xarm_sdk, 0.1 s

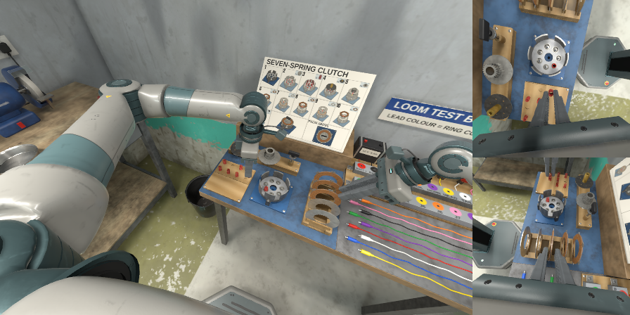R 549 -187 117, 4 50 -87, 100 -9 0, 18. L 532 130 108, 0 0 -100, -97 -23 0, 12. Base. Camera 130 27 633, 63 24 -74, 35 -94 0
right.set_servo_cartesian([549.0, -187.0, 117.3, 180.0, -30.0, 85.1])
right.set_gripper_position(120)
left.set_servo_cartesian([532.0, 130.4, 108.1, 179.8, 0.0, -76.8])
left.set_gripper_position(83)
base.move(0.0, 0.0, 0.0)

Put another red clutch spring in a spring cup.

right.set_servo_cartesian([548.9, -187.2, 117.3, 180.0, -30.1, 85.1])
left.set_servo_cartesian([541.6, 75.4, 115.2, 179.8, 0.0, -76.8])
left.set_gripper_position(56)
base.move(-0.2, 0.0, 0.0)
